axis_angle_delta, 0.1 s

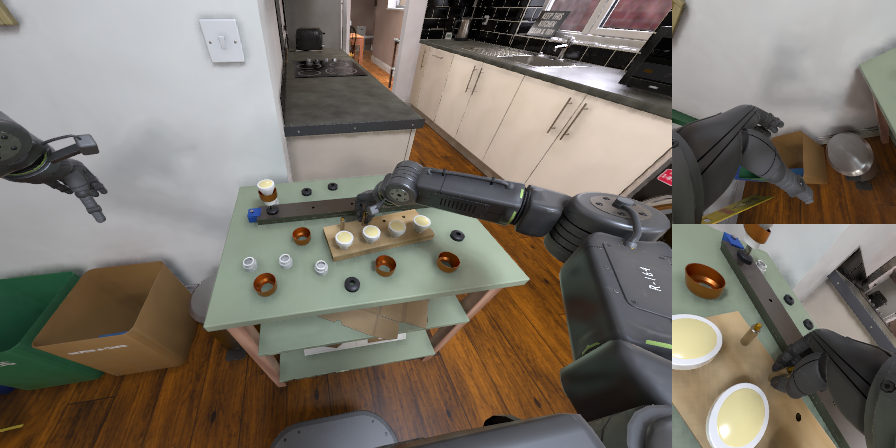R 587 -164 46, 0 0 -100, 91 42 0, 5, tips 13 30 104, 20 47 106, 5 49 105, -8 34 53, -17 33 48. L 527 380 222, 0 0 -100, -88 -48 0, 81, tips 13 10 103, 18 -89 104, 3 -90 105, -11 -90 102, -24 -88 86. Base. Head -9 44. Camera 134 -12 491, 70 -11 -70, -15 -99 0

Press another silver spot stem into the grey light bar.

right position: 1.0 0.1 1.9; rotation: 0.16 -0.98 0.14 0.2; gripper: 0.0; thumb: 0.1 1.0 -0.3; index: -0.1 -0.5 -0.2; middle: -0.1 -0.5 -0.2; ring: 0.0 0.0 -0.2; little: 0.1 0.0 -0.1
left position: 0.0 0.0 0.0
base: 0.0 0.0 0.0
head: -0.1 0.0
